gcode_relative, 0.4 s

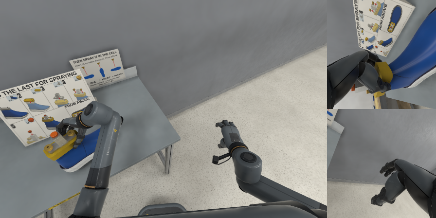R 419 -292 135, 41 -7 -91, 89 -15 42, 76, tips 17 0 123, 28 93 125, 6 93 125, -17 93 121. L 418 367 186, -51 50 -70, -71 -71 1, 51, tips 19 -10 124, 26 -78 125, 6 -78 125, -15 -77 121. Base. Head -4 51. Camera 129 -3 719, 63 -5 -78, -7 -100 0

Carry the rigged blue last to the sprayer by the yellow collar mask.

T1 G91 G1 X0.0 Y0.0 Z0.0 A0.0 B0.0 C0.0 S76.1
T2 G91 G1 X-58.9 Y49.1 Z25.5 A-0.4 B-0.3 C10.0 S36.5
T2 M100 (thumb) -1.1 -0.3 -0.7
